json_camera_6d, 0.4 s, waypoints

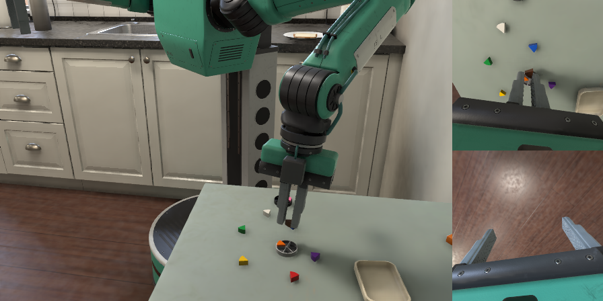R -483 -293 938, 1 91 42, 56 34 -75, 110. L 103 110 654, -10 94 33, 92 21 -32, 12. Camera 418, -1 -91 -41
{"right": {"position": [-0.483, -0.293, 0.938], "rotation": [0.825, -0.244, 0.510, 0.565, 0.338, -0.753], "gripper": 0.110}, "left": {"position": [0.103, 0.110, 0.654], "rotation": [0.373, -0.271, 0.887, 0.922, 0.212, -0.323], "gripper": 0.012}}

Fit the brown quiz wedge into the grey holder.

{"right": {"position": [-0.483, -0.293, 0.938], "rotation": [0.825, -0.244, 0.510, 0.565, 0.337, -0.753], "gripper": 0.110}, "left": {"position": [0.100, 0.128, 0.623], "rotation": [-0.344, -0.233, 0.910, 0.939, -0.064, 0.338], "gripper": 0.010}}
